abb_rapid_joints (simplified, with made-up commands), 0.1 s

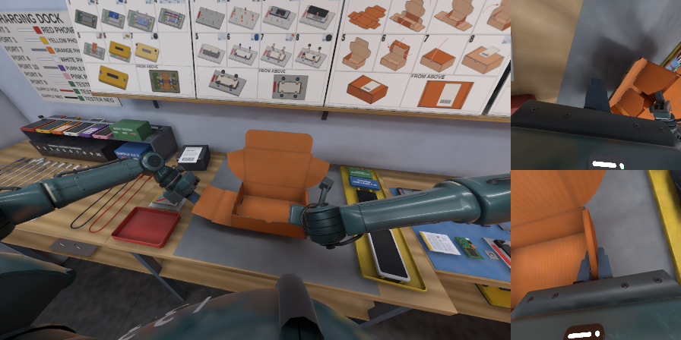R joints 90 28 -115 124 -146 81 -70, 445 -79 75, 66 0 -75, 0 -100 0, 9. L joints 55 65 -70 93 115 -64 24, 442 253 40, -1 -64 -77, 19 -76 63, 0. Torso joints 392. Base. Camera 113 15 509, 75 14 -65, 18 -98 0
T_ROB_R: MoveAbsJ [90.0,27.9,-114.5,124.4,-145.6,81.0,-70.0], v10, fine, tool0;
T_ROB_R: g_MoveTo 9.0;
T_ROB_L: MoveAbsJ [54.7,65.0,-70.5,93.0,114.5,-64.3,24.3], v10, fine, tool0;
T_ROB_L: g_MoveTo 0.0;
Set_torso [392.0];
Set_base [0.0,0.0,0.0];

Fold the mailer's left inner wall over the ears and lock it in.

T_ROB_R: MoveAbsJ [87.0,27.9,-116.8,121.6,-149.8,78.7,-69.2], v200, fine, tool0;
T_ROB_R: g_MoveTo 0.0;
T_ROB_L: MoveAbsJ [56.3,63.1,-69.9,94.5,113.0,-64.7,25.5], v150, fine, tool0;
T_ROB_L: g_MoveTo 0.5;
Set_base [-0.1,0.0,0.0];
